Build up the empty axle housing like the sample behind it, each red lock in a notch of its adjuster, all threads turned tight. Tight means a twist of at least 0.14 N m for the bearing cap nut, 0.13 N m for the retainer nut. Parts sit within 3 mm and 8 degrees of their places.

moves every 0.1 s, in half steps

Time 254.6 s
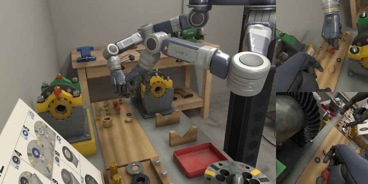C523 R479611495501600500539499408021t516521607i517572607m507543574r490540566l479539560e513546576 L500585456514599508589491456027t515483624i515424625m506457574r490460566l478461560e572547386

R528542432e488524449 L548436439496518507500
R521532450e492518460 L550434437495518509500
R514520467 L550434437495518509500
R507508485 L550436440496518507500
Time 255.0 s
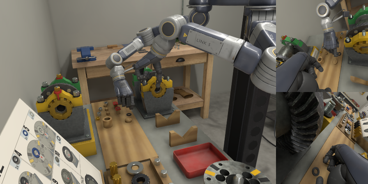C523 R483619483501600499540499408021t516521607i517572607m507543574r490540566l479539560e511550568 L510571441508600503583495444027t515483624i515424625m506457574r490460566l478461560e585543379

L549436441496518507500
L546440442496518507500e552482484
R502498501500498500500 L542446446496516507500
R502500501 L533458460498512506500
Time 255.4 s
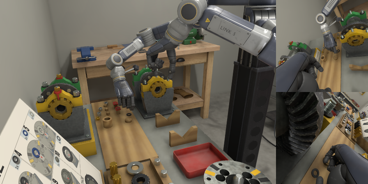C523 R484619482501600499540499409021t516521607i517572607m507543574r490540566l479539560e511550568 L519558428501600500575499434027t515483624i515424625m506457574r490460566l478461560e597540375

L522472474500508503500
L510486488
hold
hold
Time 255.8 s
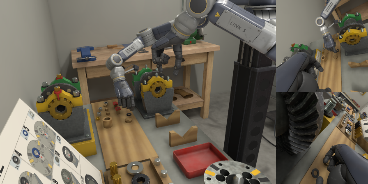C523 R484619482501600499541499409021t516521607i517572607m507543574r490540566l479539560e511550567 L522555424500600500572500431027t515483624i515424625m506457574r490460566l478461560e600540375

hold
hold
R502498504 L502500504
L501500506
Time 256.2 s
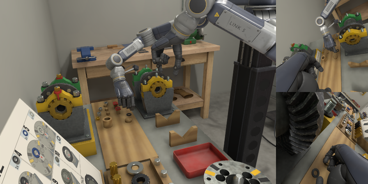C523 R484619482501600499541499409021t516521607i517572607m507543574r490540566l479539560e511550568 L522555425500600500572500431027t515483624i515424625m506457574r490460566l478461560e600540375

hold
hold
hold
R502512501
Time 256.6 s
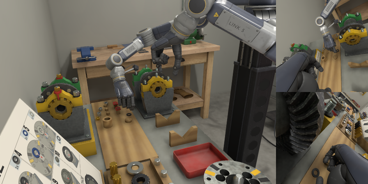C523 R484620483501600499541499409021t516521607i517572607m507543574r490540566l479539560e511550568 L522555425500600500572500431027t515483624i515424625m506457574r490460566l478461560e600540375

R502526501
R502530501
R502528501
R503526500
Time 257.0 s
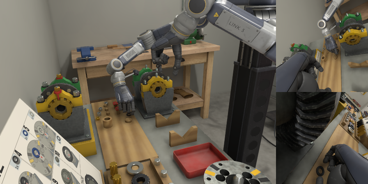C523 R484626482501600499541499409021t516521607i517572607m507543574r490540566l479539560e512554566 L522555425500600500572500431027t515483624i515424625m506457574r490460566l478461560e600540375

R502522501
R503512503
hold
hold
Rt501504500i500496501
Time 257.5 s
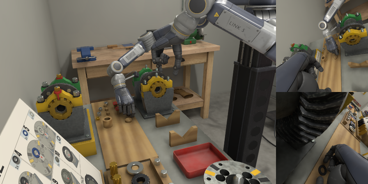C523 R484628482500600499541499409021t516522606i517572607m507543574r490540566l479539560e512555565 L522555425500600500572500431027t515483624i515424625m506457574r490460566l478461560e600540375

Rt501505500
Ri500495500
Ri501495500
Rt500502500i500495500
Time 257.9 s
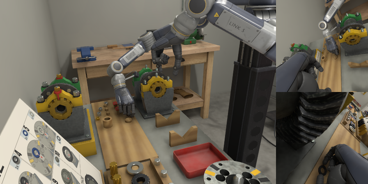C523 R484628482501600499541499409014t517526606i517567607m507543574r490540566l479539560e512555565 L522555425500600500572500431027t515483624i515424625m506457574r490460566l478461560e600540375

Ri500496500
Rt500503500i500496500
Rt501504501i501496501
Rt501500500i500499500
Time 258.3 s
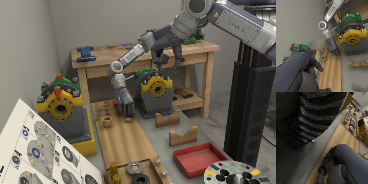C523 R484628482500600499541499409010t517528607i518563608m507543574r490540566l479539560e512555565 L522555425500600500572500431027t515483624i515424625m506457574r490460566l478461560e600540375

Rt500502499i500498499m500500499r500500498l500500499
Rt500503498i500497498m500500497r500500497l501500497
Rt500504499i501496499r500500497
Rm500500497r500500497l501500497
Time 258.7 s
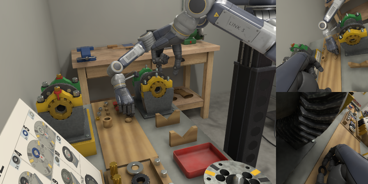C523 R484628483500600499541499409009t518529606i518563608m507543571r490540563l479539557e512555565 L522555425500600500572500431027t515483624i515424625m506457574r490460566l478461560e600540375

Rm500500497r500500497
Rm500500497r500500497l500500498
R502498501
R502480501m500500497r500501498l500501498e495484503
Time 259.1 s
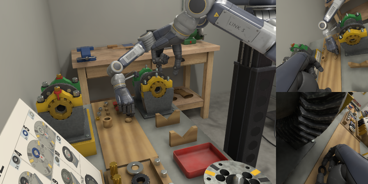C523 R484628482501600499541499409009t518529607i518563608m507544568r491540560l479539555e512555565 L522555425500600500572500431027t515483624i515424625m506457574r490460566l478461560e600540375

R503454503e491472511
R506424505e491460521
R510404503500502500500i500495497m500501498r499501499l500501499e491452526
R519394505499510502500e493446536
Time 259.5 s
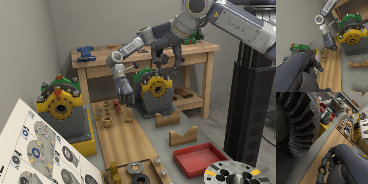C523 R484613483500600499540499408009t518529607i518563608m507544565r490541559l479541553e511547570 L522555425500600500572500431027t515483624i515424625m506457574r490460566l478461560e600540375

R529394509497518503500e502442551
R539396512497526503500i501495498r500501499l500500499e510440557
R550402515499532504500e516432560
R561410517498534506500e521422559
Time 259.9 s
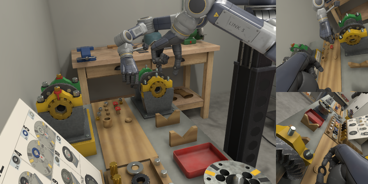C523 R492591485496600498522499403010t518529607i518563608m507545564r490542558l478541552e513532583 L522555425500600500572500431027t515483624i515424625m506457574r490460566l478461560e600540375

R573418519498534506500
R587430520499534504500
R597446524500534503500e532424534
R603468526500534503500e527454527
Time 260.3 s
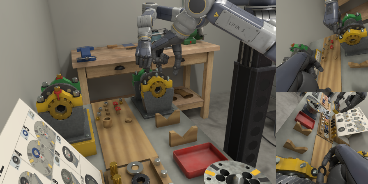C523 R510575489491600499497499400010t518529607i518563608m507545564r490542557l478541552e519514593 L522555425500600500572500431027t515483624i515424625m506457574r490460566l478461560e600540375

R606492526502536504500e510492516
R595524524502534504500e491518495
R576546519501532506500
R546548510499524504500
